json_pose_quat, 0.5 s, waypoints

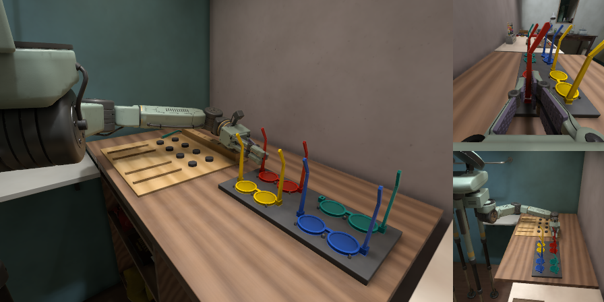R 720 -11 868, -5 -97 -23, -100 5 3, 10. Base. Camera 207 -403 1135, 64 67 -37, 73 -68 3
{"arm": {"position": [0.720, -0.011, 0.868], "rotation": [0.457, 0.548, -0.561, 0.420], "gripper": 0.010}, "base": [0.000, 0.000, 0.000]}

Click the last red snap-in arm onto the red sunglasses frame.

{"arm": {"position": [0.720, -0.011, 0.871], "rotation": [0.455, 0.550, -0.560, 0.421], "gripper": 0.000}}
